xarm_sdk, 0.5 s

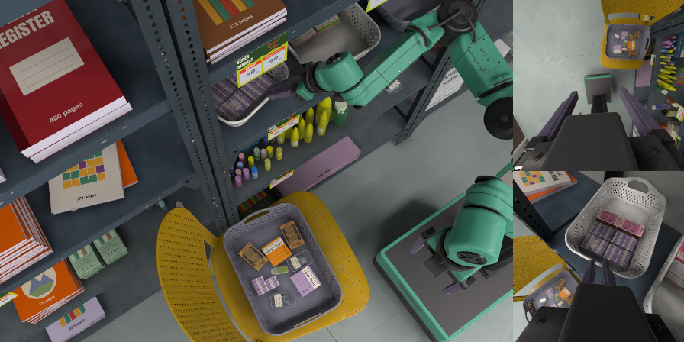R 431 -592 1083, 40 -53 -75, -80 -59 0, 12. L 457 -44 1244, 0 0 -100, 0 -100 0, 80. Camera 802 -51 2200, -18 -32 -93, -83 55 -3
right.set_servo_cartesian([431.2, -591.8, 1082.7, -179.7, -41.5, -53.8])
right.set_gripper_position(125)
left.set_servo_cartesian([456.9, -43.8, 1244.0, -179.8, 0.2, 0.0])
left.set_gripper_position(850)

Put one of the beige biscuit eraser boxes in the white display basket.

right.set_servo_cartesian([436.3, -614.9, 1072.9, -179.8, -42.0, -53.7])
left.set_servo_cartesian([455.5, -42.6, 1244.4, -179.9, 0.1, 0.0])
